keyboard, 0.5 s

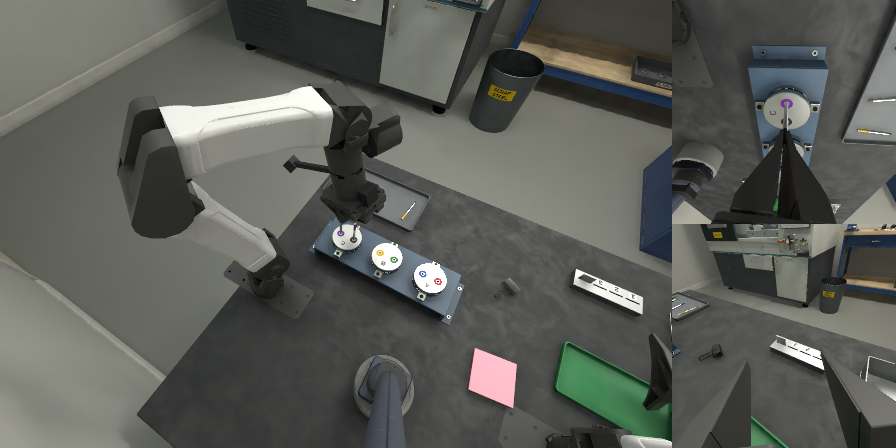R 542 506 125, -5 27 96, 99 -14 9, 75. L 11 517 363, 19 97 -18, 67 1 74, 4. Camera 633, 0 83 56, 100 0 0

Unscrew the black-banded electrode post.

L> w1 i1 q60 x4
